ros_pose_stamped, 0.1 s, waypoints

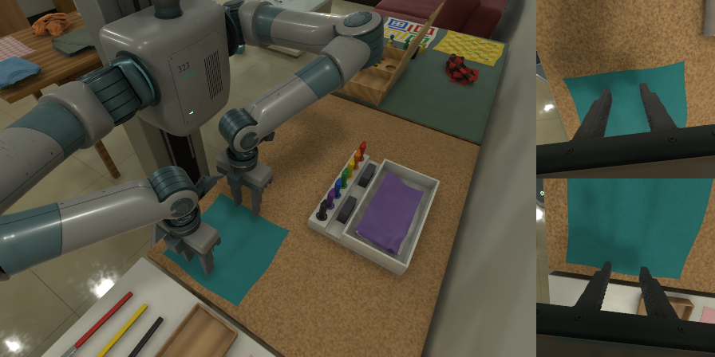R 380 -350 60, 0 0 -100, 100 1 0, 48. L 380 -160 61, 0 0 -100, 100 1 0, 48. Base. Camera 681 -521 711, -36 55 -76, 84 55 0
right_pose: {position: {x: 0.3801, y: -0.3502, z: 0.0605}, orientation: {x: 0.704, y: 0.710, z: 0.000, w: 0.001}}
right_gripper: {position: 0.0476}
left_pose: {position: {x: 0.3796, y: -0.1604, z: 0.0607}, orientation: {x: 0.705, y: 0.710, z: 0.001, w: 0.001}}
left_gripper: {position: 0.0481}
base: {forward: 0.0000, left: 0.0000, turn_left: 0.000}

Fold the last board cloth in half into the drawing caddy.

right_pose: {position: {x: 0.3807, y: -0.3504, z: 0.0385}, orientation: {x: 0.699, y: 0.715, z: -0.001, w: 0.000}}
left_pose: {position: {x: 0.3801, y: -0.1607, z: 0.0389}, orientation: {x: 0.700, y: 0.714, z: 0.000, w: 0.001}}
base: {forward: 0.0001, left: 0.0000, turn_left: 0.000}
